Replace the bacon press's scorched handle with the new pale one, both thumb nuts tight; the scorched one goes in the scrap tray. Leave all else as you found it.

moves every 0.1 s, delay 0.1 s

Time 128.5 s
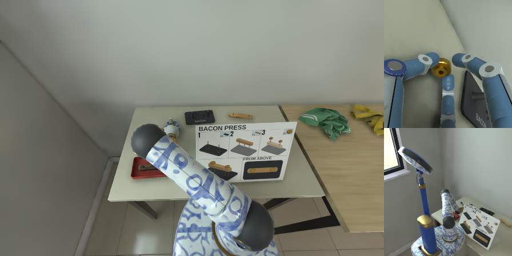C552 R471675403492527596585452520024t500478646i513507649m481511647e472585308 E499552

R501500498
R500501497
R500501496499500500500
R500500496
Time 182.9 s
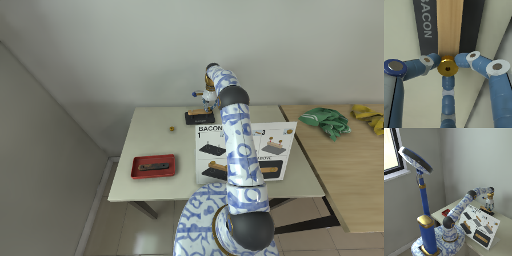C552 R527662418500600500557500582022t500481645i516509645m484510645e531579340 E499552

R500501499500554500500
R500501499499550500500
R500500499499532500500
hold
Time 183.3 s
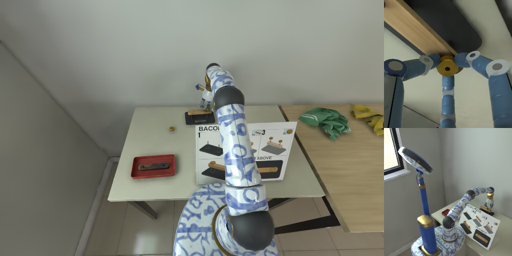C552 R527662418500600500597500523022t500480646i516509645m484510645e528579339 E499552

R500501499500502500500
hold
Rt500507497i490496495m507494496
Rt500502499i497499499m503498499
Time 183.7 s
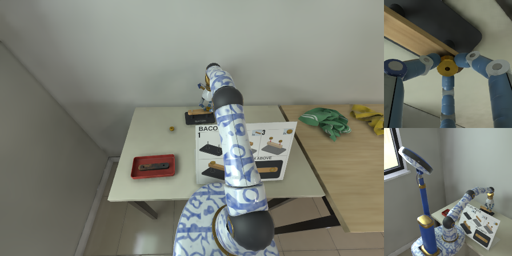C552 R527662418500600500598500518022t500480646i516509645m484510645e528579339 E499552

R500500499500497500500t500499500i501500500m499500500
R500500499500487500500t500499500i501501500m499500500
R500501499500476500500t500498500i501501500m498501500
R500500499500463500500
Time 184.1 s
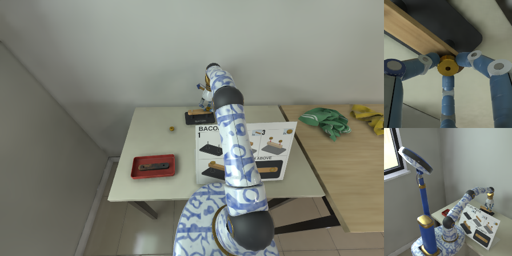C552 R528662418500600500594500535026t500478646i519511646m482510645e529578339 E499552

R500500500501452500500t500499500
R500499500501446500500
R500499500500446500500
R500499500500446500500
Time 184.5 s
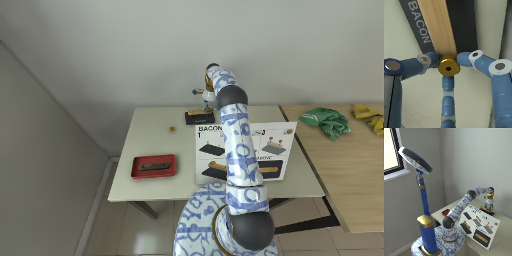C552 R527662418500600500545500589028t500477646i519511646m482511645e532578339 E499552

R500500500501446500500
R500499500501446500500
R500499499500446500500
R500500500500445500500i501500500
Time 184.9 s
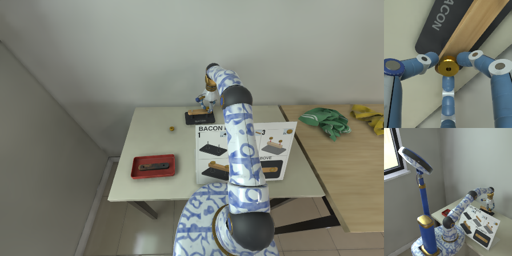C552 R527662418500600500478500598028t500477646i519511646m482511645e535578340 E499552

R500500500501446500500
R500500500501445500500
R500499500501446499500t500499500m499500500
R500500500500446499500
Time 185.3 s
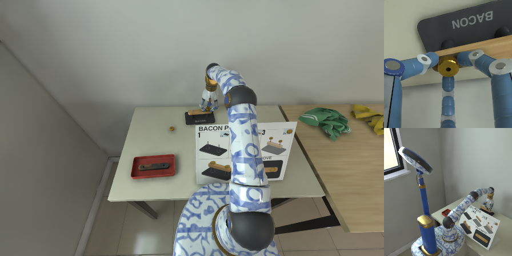C552 R527662418500600500415500552029t500477646i520511646m481511645e538579340 E499552

R500500499500446500500
R500500500500445500500t500499501i501501501m499501501
R501499500501446500500m499501501
R500499500501446500500m498501501
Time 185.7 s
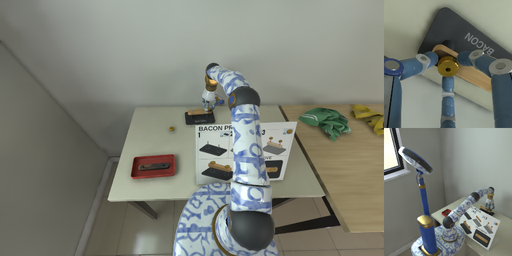C552 R527662418500600500403500476031t500476646i520511646m480512646e541580340 E499552

R500499500501446500500t500499500i501501500
R499500500500446500500
R500500500500446500500
R500500500501446500500
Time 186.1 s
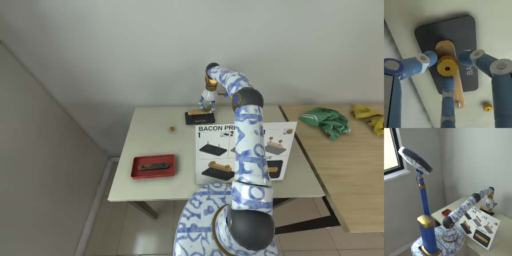C552 R527662418500600499458499409034t500475647i521512647m479512646e545582341 E499552

R500499500501449500500
R500499499501468500500
R500500500
R500500500500498500500
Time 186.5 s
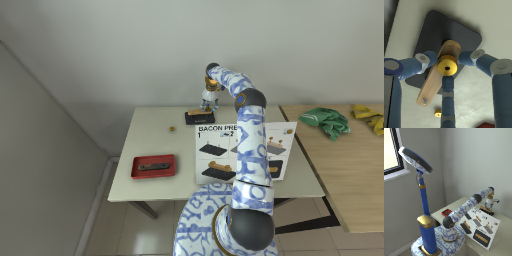C552 R527662417500600500505500400034t500475647i522512647m479512646e547582341 E499552

hold
hold
R500500500500501500500t500503500i498499500m502499500
R500500500500502500500t500505500i496498500m504498500
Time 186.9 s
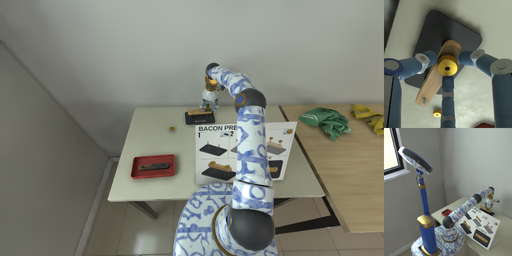C552 R527662418500600500505500400033t500475647i521512647m479512646e547582341 E499552

R500500500500502500500t500505500
R500500500500504500500t500504500i496498500m504498500
R500500499500512500500t500503498i496498498m504498498
R500500499500521500500t500507497i492495496m508495496
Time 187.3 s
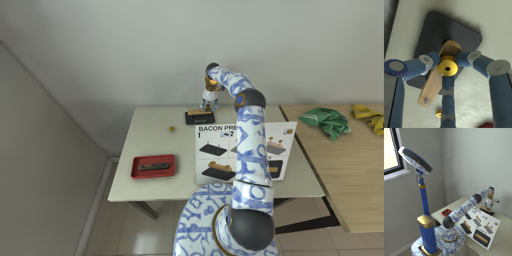C552 R527662418500600500500500400025t500479647i518510647m482511647e547582341 E499552

R500499499500535500500t500508496i490495495m509494495
R500499500499547500500
R500499500499553500500t500509496m509494495e496500500
R500499500500553500500t500510496i489494495m510493495
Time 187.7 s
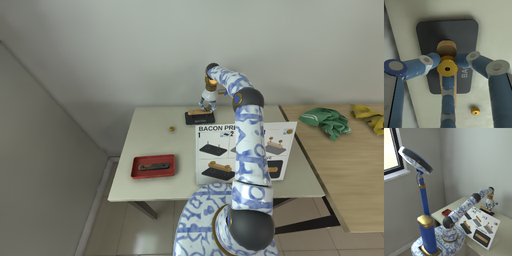C552 R527662418500600500447500415023t500480646i517509646m483510646e545581340 E499552

R500499500500554500500t500511496i488493494m512492494
R500499499499554501500t500511495
R500499500499554501500
R500499499499554500500m512492493
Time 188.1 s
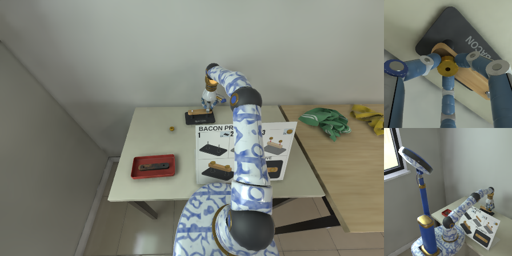C552 R527663418500600500401500487022t500481646i516510646m484510646e542580340 E499552

R500499499500553500500
R500500499500553500500
R501499499499554500500
R500499500499554500500
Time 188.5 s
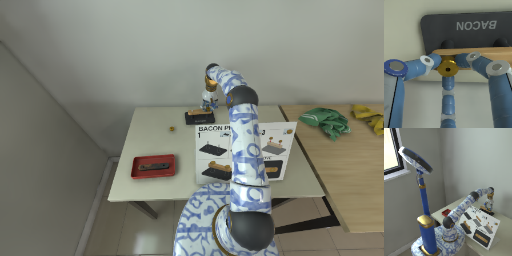C552 R527662418500600500421500561022t500481646i516510646m483510646e538579340 E499552

R500500500499553500500
R500500499500553500500
R501500499500554500500
R501499499500554500500
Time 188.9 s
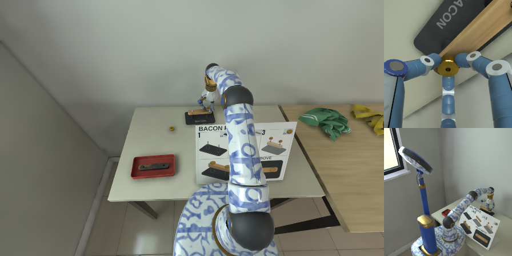C552 R527663418500600500478500597022t500481646i516510646m484510645e536579340 E499552

R501500500499553500500t500509496i487492493m512490494
R500500499499550500500
R500500499500532500500
R500500499500512500500
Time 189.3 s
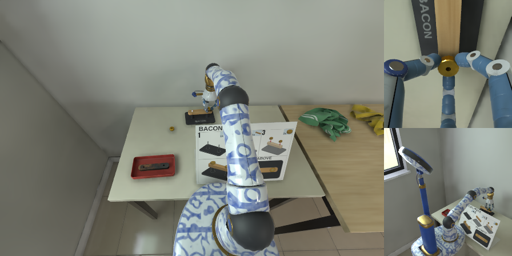C552 R527662418500600500548500588022t500481646i517509646m484510646e532579340 E499552

R501500499500502500500
hold
Rt500508497i489495495m508492496
R500500499t500503499i496498499m503497499
R500500499500497500500t500499500i500501500m499500500
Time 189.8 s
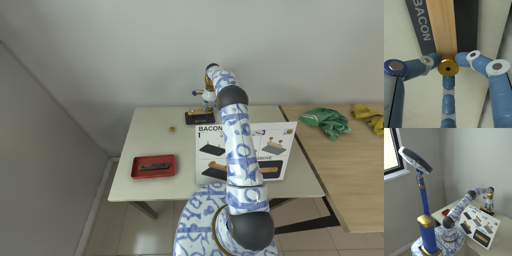C552 R527662418500600500552500585023t500481646i517509646m484510646e532578339 E499552

R500500499500487500500t500499500i501501500m499501500
R500500500500476500500t500498500i501501500m498501500
R500500500500462500500t500498500i502500500m498501500
R500500500500451500500
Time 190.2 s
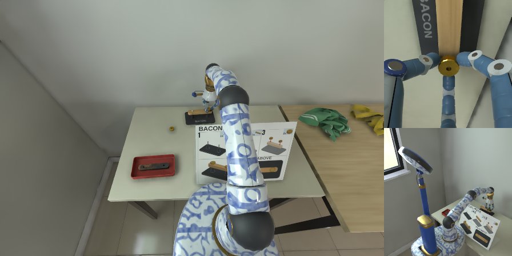C552 R527662418500600500530500595027t500479646i519511646m482512646e533578340 E499552

R501499500501446500500
R500499500501445500500
R500499500500444500500t500499500i501501500m499500500
R500500500500448500500t500498500m498500500
